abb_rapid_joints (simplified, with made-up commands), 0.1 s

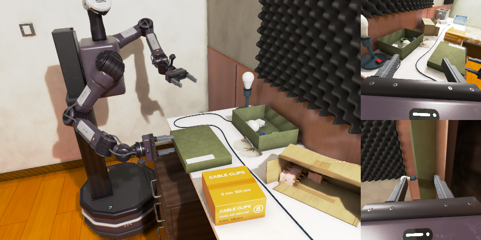R joints -45 -9 65 113 -52 33 -73, 256 -481 783, 100 -6 0, 0 1 -100, 56. L joints 110 17 -127 116 20 -23 -79, 438 -198 946, 35 -91 -21, -93 -36 0, 90. Torso joints 586. Camera 24 -1442 1388, 25 86 -45, 95 -31 -7
T_ROB_R: MoveAbsJ [-44.6,-9.1,64.7,112.7,-52.3,33.3,-73.4], v10, fine, tool0;
T_ROB_R: g_MoveTo 55.8;
T_ROB_L: MoveAbsJ [110.2,17.1,-127.4,115.7,20.4,-22.7,-79.3], v10, fine, tool0;
T_ROB_L: g_MoveTo 90.0;
Set_torso [586.3];

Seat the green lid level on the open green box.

T_ROB_R: MoveAbsJ [-44.2,-8.5,63.6,110.9,-52.0,33.5,-74.8], v80, fine, tool0;
